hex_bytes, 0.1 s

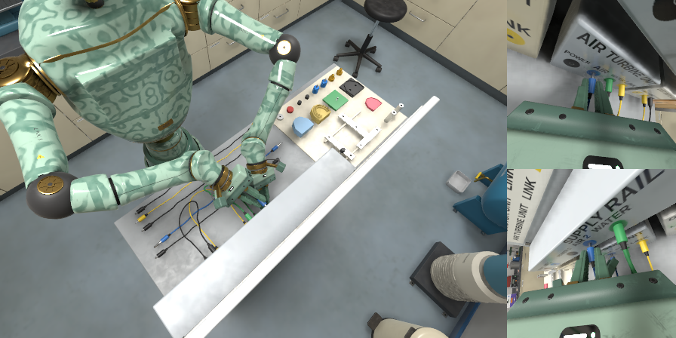R 45 686 214, 78 57 -26, -61 59 -53, 12. L 71 808 239, 22 63 -75, -67 -46 -58, 13. Base. Camera 855, 4 91 42, 100 -4 0

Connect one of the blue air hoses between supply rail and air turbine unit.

81080480D800800800FFB810803814800800800FFF800800800
